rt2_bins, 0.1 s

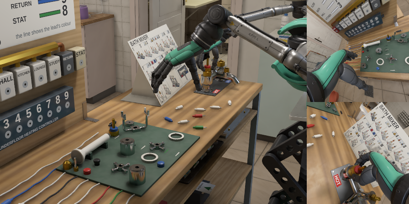R 506 -216 114, -1 -1 -100, 78 63 -1, 27, tips 16 26 124, 24 68 125, 6 69 125, -10 42 57, -22 41 51. L 312 494 273, 1 0 -100, -88 -47 -1, 96, tips 15 12 123, 21 -106 124, 4 -106 125, -13 -107 122, -28 -104 102. Base. Camera -158 1464 648, 46 -81 -36, -87 -49 0

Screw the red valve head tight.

0 128 128 128 128 128 97 222 128 128 128 128 128 128 128 128 128 128 128 128 128 128 128 128 128 128 128 128 128 0 128 128 128 128 128 128 128 128 128 128 128 128 128 128 128 128 128 128
